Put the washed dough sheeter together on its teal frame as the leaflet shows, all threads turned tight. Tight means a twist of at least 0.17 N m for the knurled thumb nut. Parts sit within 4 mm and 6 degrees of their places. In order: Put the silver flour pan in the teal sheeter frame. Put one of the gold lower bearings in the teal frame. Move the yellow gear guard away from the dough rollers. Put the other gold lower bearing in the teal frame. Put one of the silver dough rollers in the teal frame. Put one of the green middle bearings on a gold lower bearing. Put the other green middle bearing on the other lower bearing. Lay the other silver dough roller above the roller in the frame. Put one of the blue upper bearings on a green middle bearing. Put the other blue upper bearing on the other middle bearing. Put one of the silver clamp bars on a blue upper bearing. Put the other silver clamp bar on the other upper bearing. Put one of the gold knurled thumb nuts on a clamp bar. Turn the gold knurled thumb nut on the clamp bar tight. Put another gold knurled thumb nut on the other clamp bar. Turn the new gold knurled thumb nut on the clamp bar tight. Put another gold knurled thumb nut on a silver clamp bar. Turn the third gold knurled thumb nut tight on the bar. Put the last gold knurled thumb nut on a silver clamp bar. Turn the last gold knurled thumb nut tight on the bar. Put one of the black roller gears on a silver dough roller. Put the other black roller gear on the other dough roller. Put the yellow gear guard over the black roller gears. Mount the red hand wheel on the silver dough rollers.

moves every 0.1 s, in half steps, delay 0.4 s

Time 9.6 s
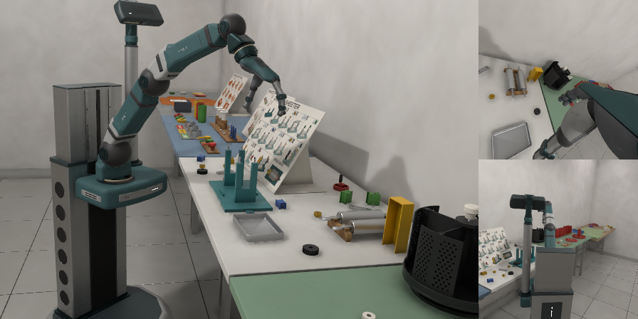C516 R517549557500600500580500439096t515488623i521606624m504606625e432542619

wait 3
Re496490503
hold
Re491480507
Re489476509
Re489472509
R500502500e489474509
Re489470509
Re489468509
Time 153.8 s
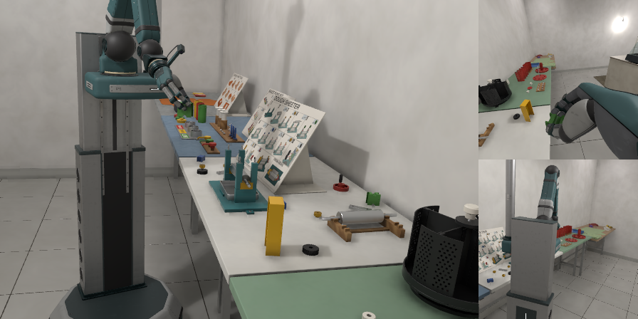C516 R462552580570571488483500401018t515530624i521562626m505563625e407438647

R539524507500490500500
R561536511500486502500
R574542517500482502500
R582546524500482500500
R585548528500480500500
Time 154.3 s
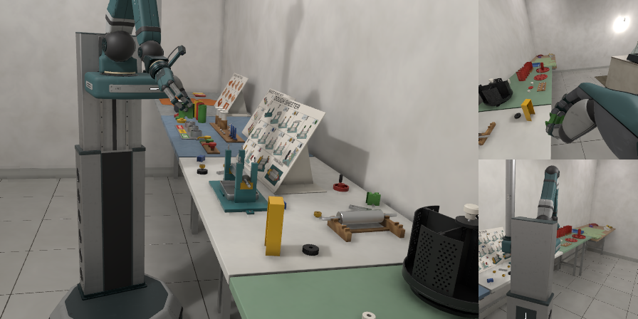C516 R466555581570571490486500401018t515530624i521562626m505563625e410440645

R587550533500480500500
R586550537500480500500
R584548540500480500500
R582546542500480500500
R575544543500482500500
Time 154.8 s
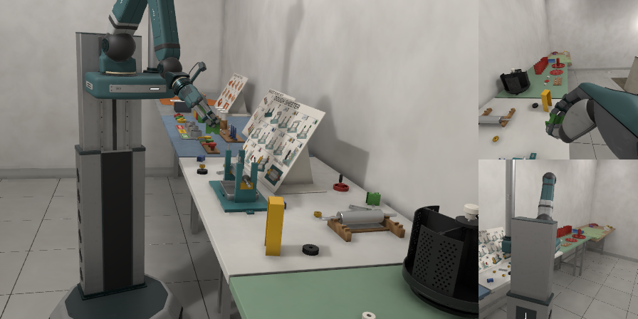C516 R488568587569572503504500400018t515530624i521562626m505563625e426450637

R565542542500484500500
R545538530500488500500
R524534517500494500500
R511530509
R503526504
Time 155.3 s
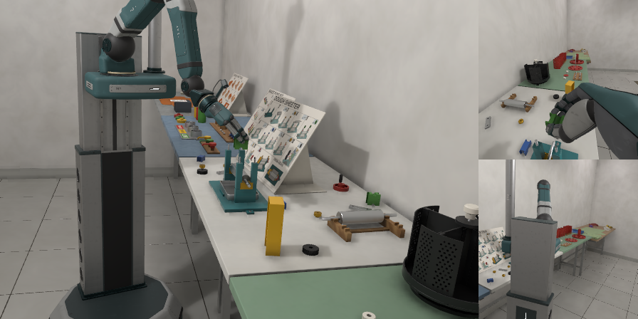C516 R509581599567573514520500402018t515530624i521562626m505563625e441462636

R500520500
R498516500
hold
R500502500
hold
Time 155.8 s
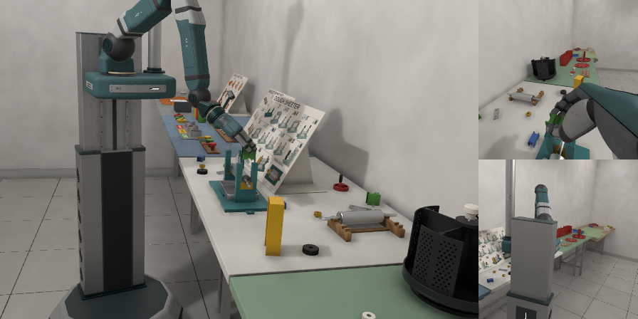C516 R512589601567573516523500403018t515530624i521562626m505563625e447468635

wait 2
R498504502
R496508502500500498500
R498508502t503517495i499488496
R500506500
hold
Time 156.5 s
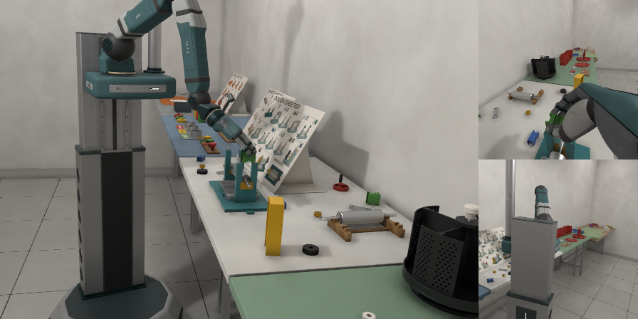C516 R512590601567572516523500403018t515530624i521562626m505563625e448470634

R500500498
hold
R500502500
R498502502
hold
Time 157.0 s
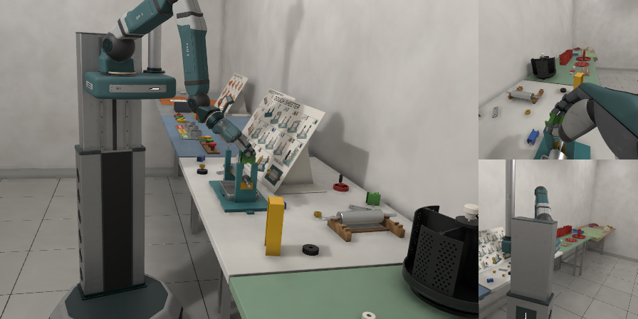C516 R512591601568572516523500403018t516530624i521562625m505562625e448471634

hold
R498500500
R498500498
R500500498t501517495m500494498
R502502500
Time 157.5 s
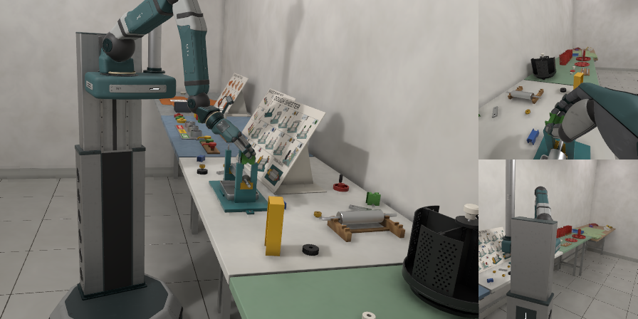C516 R512592601568572516523500403018t516530624i521562625m505562625e448471634

hold
R500502500
R498502500
hold
hold
hold
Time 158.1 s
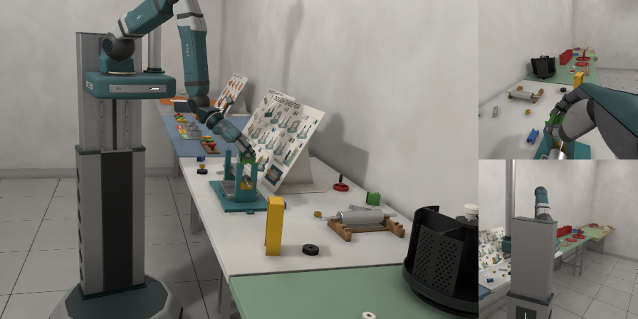C516 R512592601568572516523500403018t516530624i521562625m504562625e449471633

R500512500498498502500
R500526500
R500540500498498502500t500517495
R498550500
R498544498
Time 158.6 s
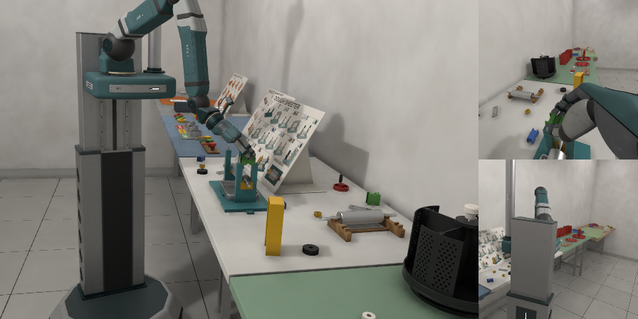C516 R512593601567572515523499403018t516530624i521562625m504563625e449472633

R500534498
R500522500
R500514500
R500508500
R500506500
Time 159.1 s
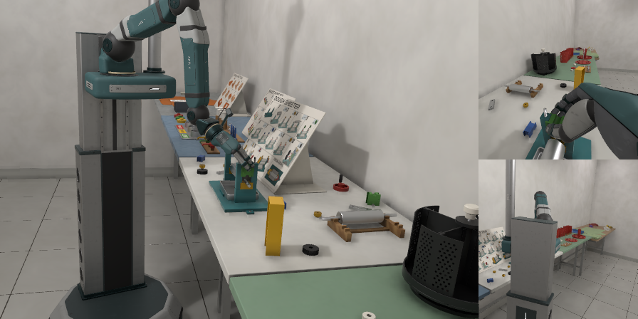C516 R512604601566573515524498403018t515529624i521562625m504562625e453482630

hold
R500504498t501513496i499492497m500496498
Rt500505499i500497499m500498499
R500502500t500499500i500501500m500501500
Rt500497500i500503500m500503500
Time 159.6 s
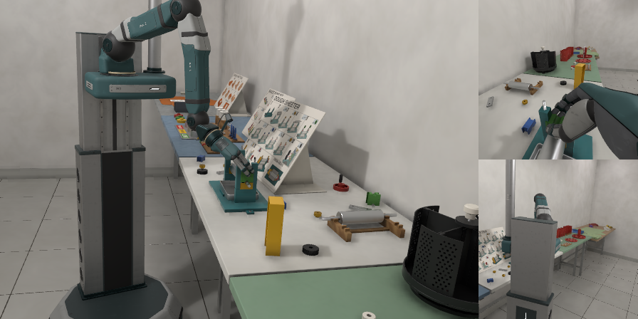C516 R512607601566573515524498403018t515529624i521562625m504563625e454484630

Rt500495500i500505500m500505500
Rt500493500i500509500m500508500
R498500500t500495500i500507500
Rt500498500
hold
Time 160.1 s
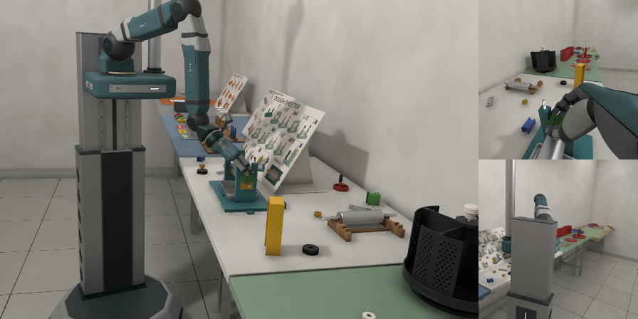C516 R512607601566573515524498403023t515527624i521565625m504565625e454485629

R500488500
R500466500
R500440500
R500420500
R499416508496496503500
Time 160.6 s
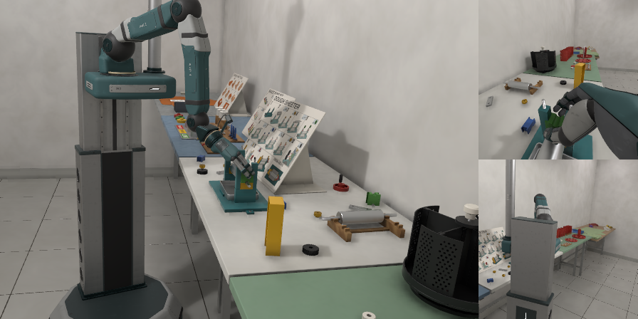C516 R511607601566573515524498403036t515521624i521572625m504572625e454484630

R500428520487486506500
R503452529483480510500
R504478533480478514500
R502496534478476513500
R500502534476474511500
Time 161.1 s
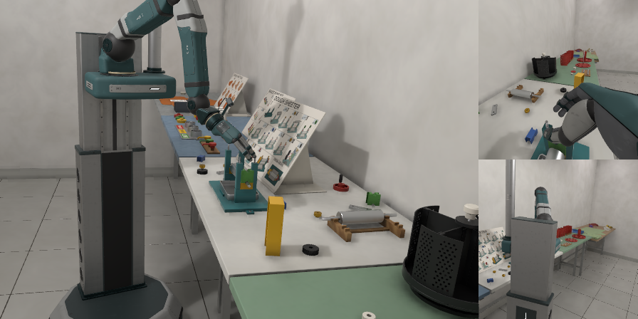C516 R511589602565575515527496404036t515522624i521572625m504572625e446467636

R500502534476476511500
R500502534476476511500
R498502532476476511500
R498502532476476511500
R496502532476476511500
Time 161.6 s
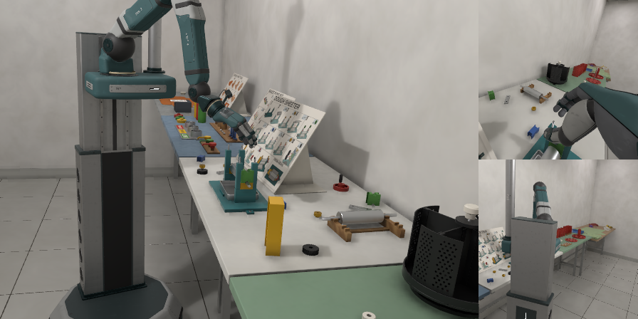C516 R511585611552584511548481415036t515522624i521572625m504572625e446463640

R496502532476476511500
R496502530476476511500
R497502528474476511500
R497500528474476511500
R494500530477476509500
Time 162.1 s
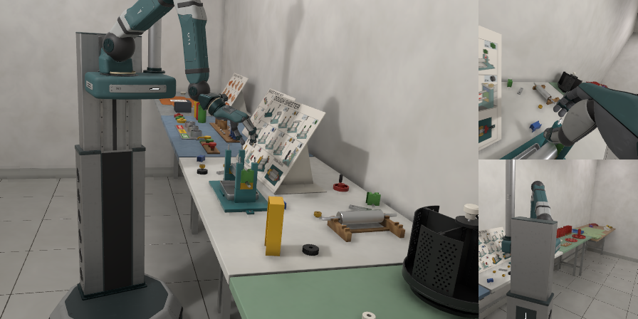C516 R509586619541591502569470434036t515522624i521572625m504572625e447462644

R495500528477476509500
R495500526475476509500
R495500526475476509500
R495500526475476509500
R495498526475478509500
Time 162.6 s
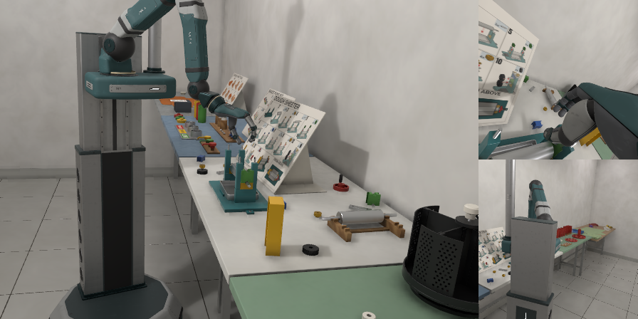C516 R508586626533594488584465459036t515522624i521572625m504572625e448461648

R493498523475478507500
R493498523475478507500
R493498523475476509500
R493496523473476507500
R493496523473478507500
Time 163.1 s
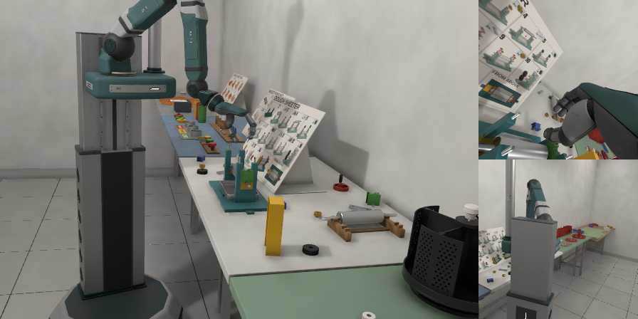C516 R506586632530591472593466488036t515522624i521572625m504572625e448460652

R495498522475478507500
R495496522475478507500
R493496521473478507500
R493496521473478505500
R493494521473478505500
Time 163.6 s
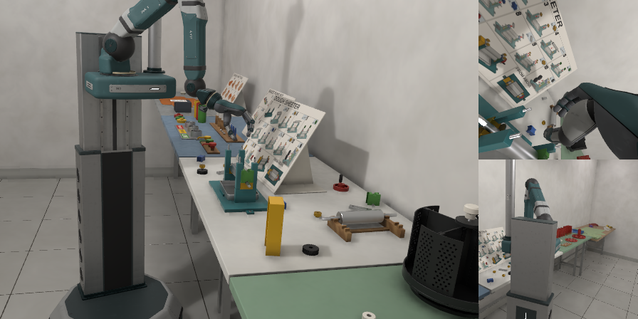C516 R504585637531584456595473517036t515522624i521572625m504572625e449459656

R494494519473478507500
R494494519473478505500
R494494519475480503500
R496494516479482504500
R497496512484486502500
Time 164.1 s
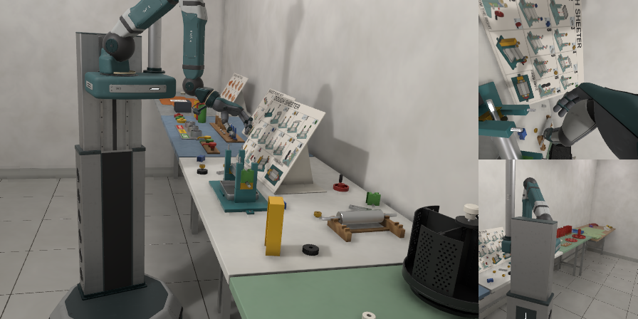C516 R503583642538573443590486542036t515522624i521572625m504572625e449458660

R497498508490492501500
hold
hold
hold
B500500496
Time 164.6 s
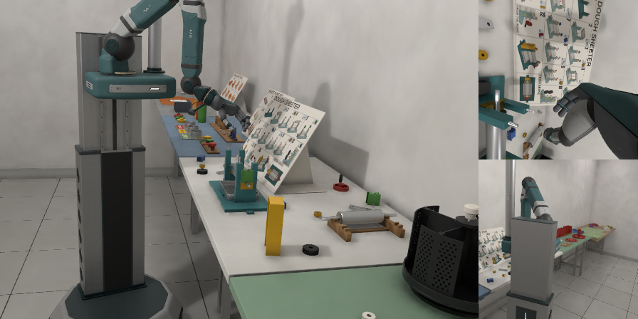C516 R502582646545562436582499557036t515522624i521572625m504572625e449458662

B500500482
R500500498 B500500463
R498500496 B500500448
B500500442
B500500443
B500500451
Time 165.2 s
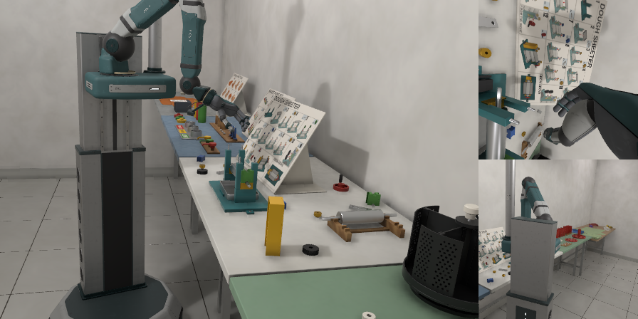C516 R500581642543562434584499555036t515522624i521572625m504572625e448458659

B500500465
B500500484
R502498502 B503500497
B510500502
B517500502
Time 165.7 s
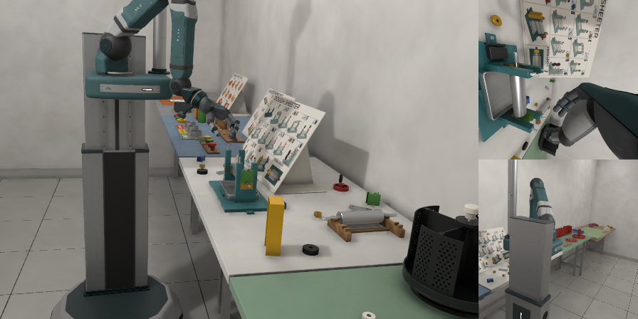C516 R489581619529562427593499537036t515522624i521572625m504572625e441458647

B525500501
B532500500
B538500499
B544500500
B550500500
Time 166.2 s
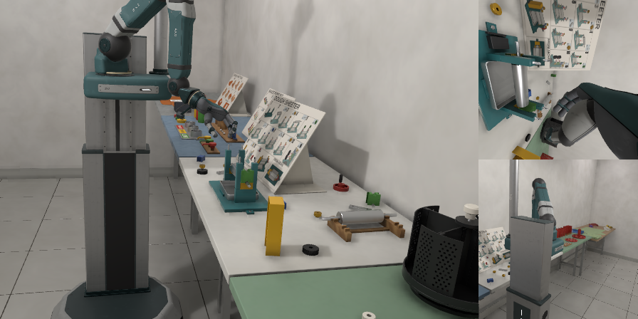C516 R489581613529562427593499536036t515522624i521572625m504572625e443458640

B555500500
B559500500
B563500501
B566500501
B569500501
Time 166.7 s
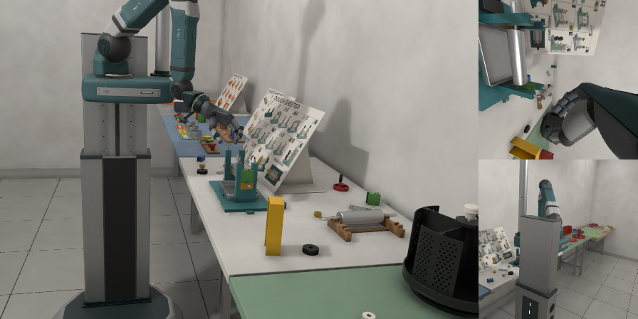C516 R495581590529562427593499536036t515522624i521572625m504572625e449458615

B570500500
B571500500
B571500501
B570500501
B569500501
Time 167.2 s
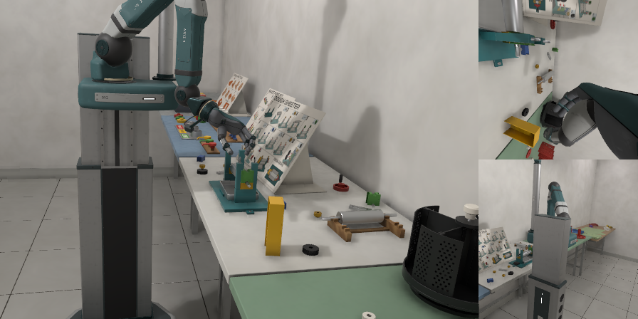C516 R504581555529562427593499536036t515522624i521572625m504572625e458458580

B566500501
B563500501
B559500500
B555500500
B550500500
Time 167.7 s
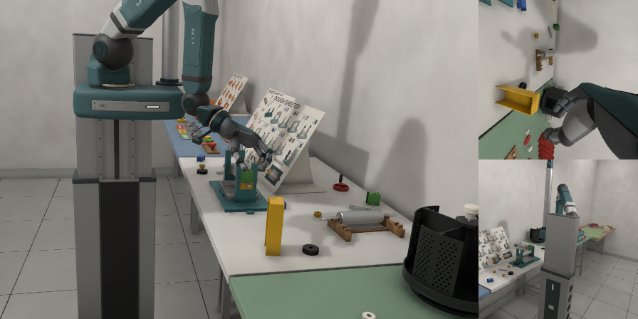C516 R514581518529562427593499536036t515522624i521572625m504572625e467458543

B544500501
B538500501
B531500500
B524500500
B517500500
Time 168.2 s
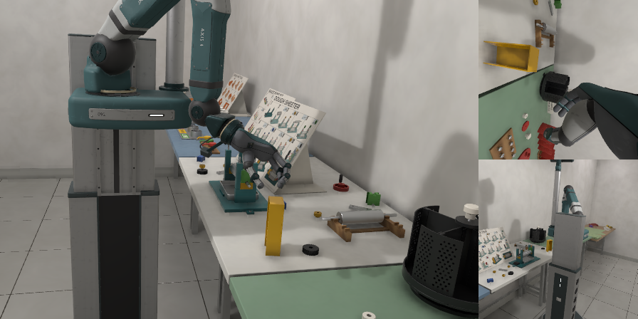C516 R521581489529562427593499536036t515522624i521572625m504572625e475458515

B510500500
B504500502
B503500507
B506500516
B511500525
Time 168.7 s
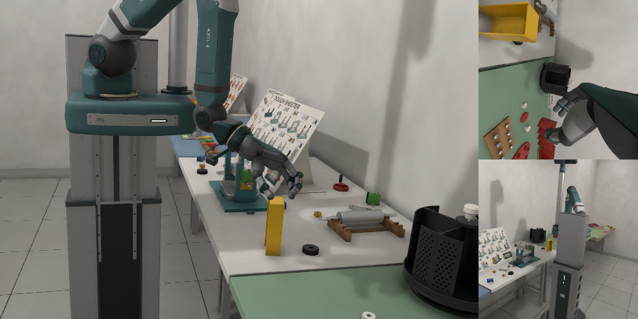C516 R525581475529562427593499537036t515522624i521572625m504572625e478458503

B515500534
B519501543
R500500502 B523501551
B526501556
B529502563
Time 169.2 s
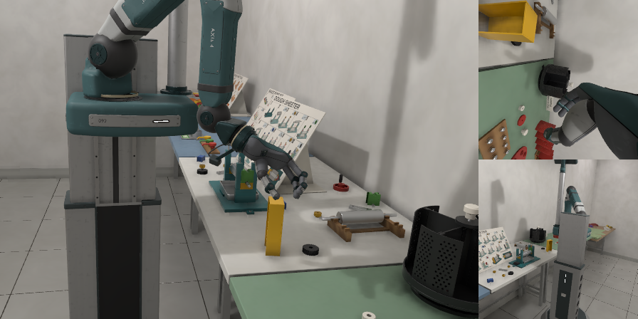C516 R530581478533562429591499542036t515522624i521572625m504572625e482458503

R502500500 B531502570
B533502572
B535502575
B536503579
B537503581
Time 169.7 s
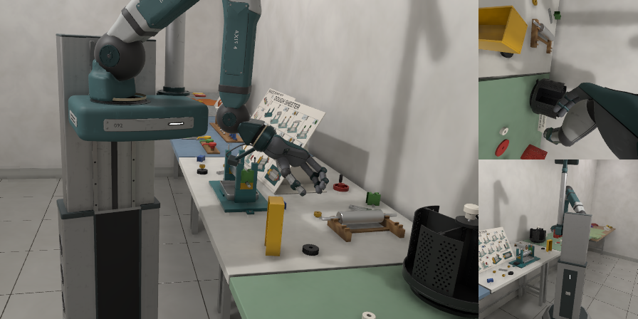C516 R546581490548562438580499560036t515522624i521572625m504572625e494458505

B537503579
B536503578
B535503577
B534503574
B532502570
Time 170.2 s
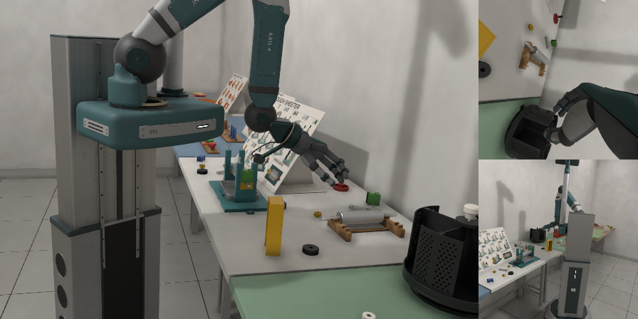C516 R564581512564562454558499581036t515522624i521572625m504572625e510458511

B530502564
B527502559
R498500500 B524502553
B521501545
B517501537
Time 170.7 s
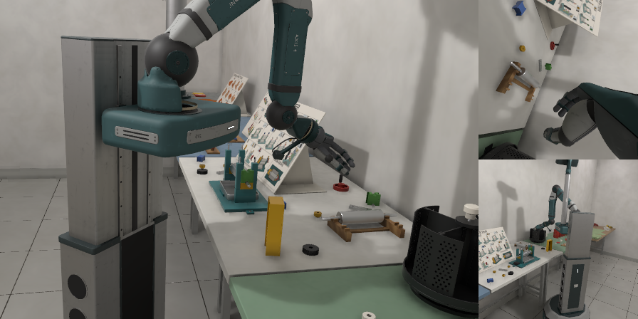C516 R574581537574562474533499594036t515522624i521572625m504572625e522458521

B513501529
B509501521
R500500500 B505501512
R500500498
hold
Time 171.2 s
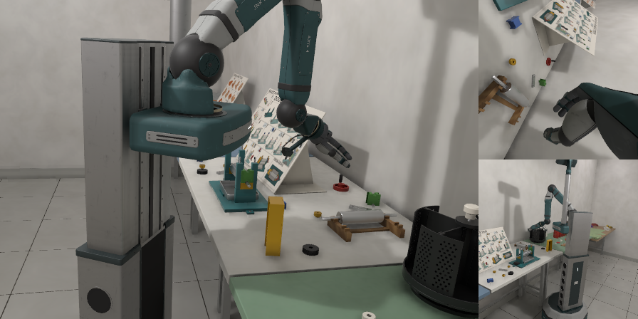C516 R576581554578562488516499599036t515522624i521572625m504572625e528458528

hold
hold
hold
hold
R514508514 B500500500
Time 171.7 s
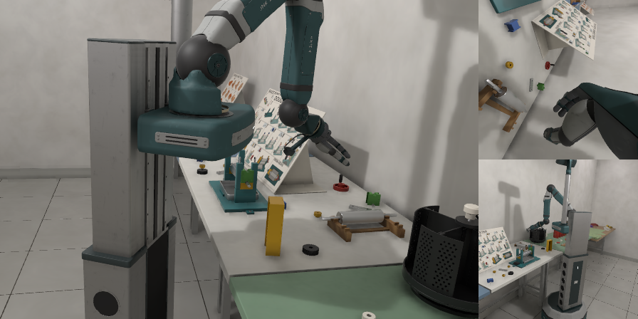C516 R576581556578562490513499599036t515522624i521572625m504572625e529458529

R528518532500498500500
R543530547500496500500
R553536561500496500500
R556538567500496500500
R556540571500494498500
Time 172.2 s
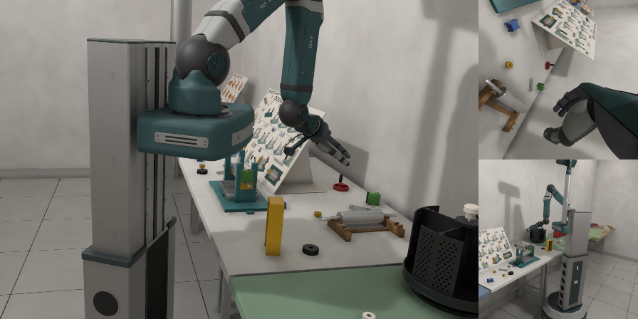C516 R579583559578562490513499599036t515522624i521572625m504572625e530460531

R555542575500494498500
R555540577500494500500
R553540579
R551540579500494500500
R551540581
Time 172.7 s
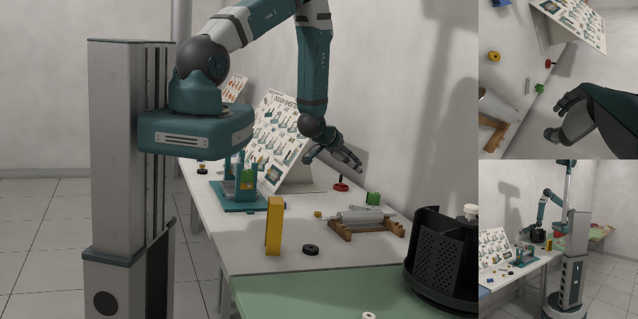C516 R594593576579561493509500600036t515522624i521572625m504572625e537474539

R550540583500494498500
R548540582
R544540582502496500500
R541538577502496500500
R535534573500496498500
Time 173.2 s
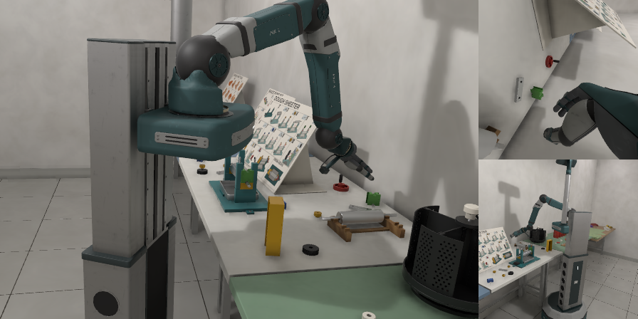C516 R610604597579561496505500600036t515522624i521572625m504572625e541491546

R527526560500496498500
R517518542
R507508523500498500500
hold
hold
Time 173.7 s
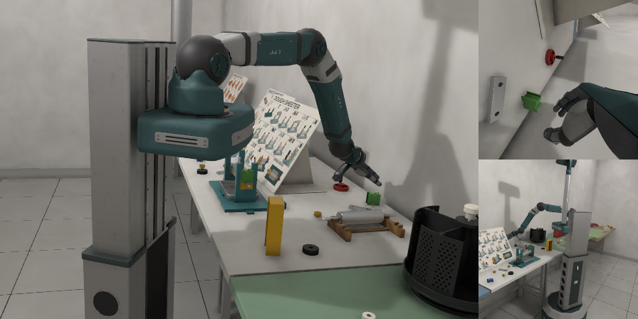C516 R622615617580560499501500600036t515522624i521572625m504572625e542513551

hold
hold
hold
R498518502
R498536502
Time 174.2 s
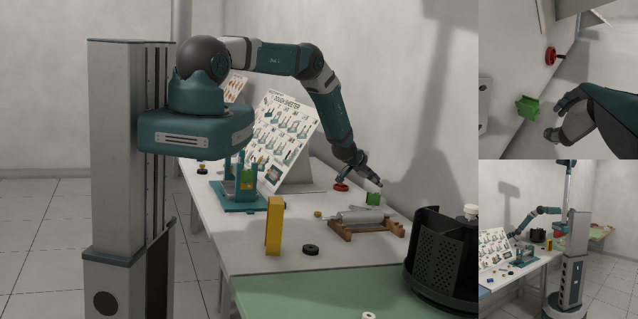C516 R624616621580560500500500600036t515522624i521572625m504572625e541516551

R500544502
R500540502502500498500t500501500
R498532500t500506500i500497500m500499500
R498524500t500502500m500498500
R500516500t500507499i500496500
R500510500t500499500i500499500
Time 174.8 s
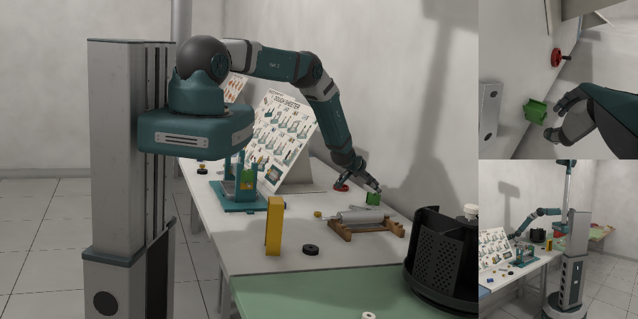C516 R624624622580560500499500600036t515522624i521572625m504572625e541525551

Ri500501500
hold
Rt500504500i500495500m500495500
Ri500495500
Ri500495500m500495500
